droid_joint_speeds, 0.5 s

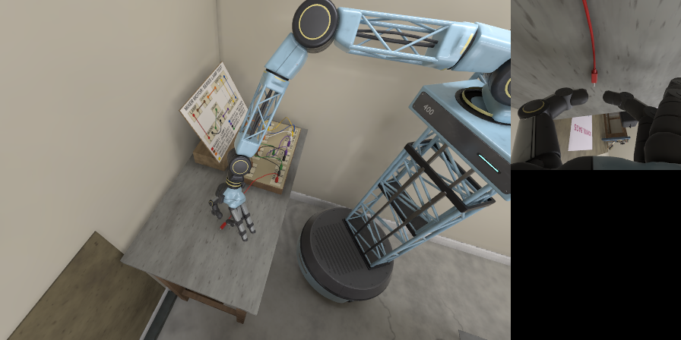R joints 38 87 31 83 -29 9 -137, 787 -89 853, 30 33 -90, -65 76 7, 23, tips 0 -25 158, 30 123 158, 0 22 160, -30 125 157. Torso joints 851. Base. Camera 820 333 1732, -20 -58 -79, -96 26 6

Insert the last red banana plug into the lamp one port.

[0.00, 0.10, 0.00, -0.09, -0.03, 0.00, -0.02, 0.85, 0.000, 0.000, 0.000, 0.000, 0.000, 0.000, 0.000, 0.000, 0.000, 0.000, 0.000, 0.000, 0.000, 0.000, 0.000, 0.000]
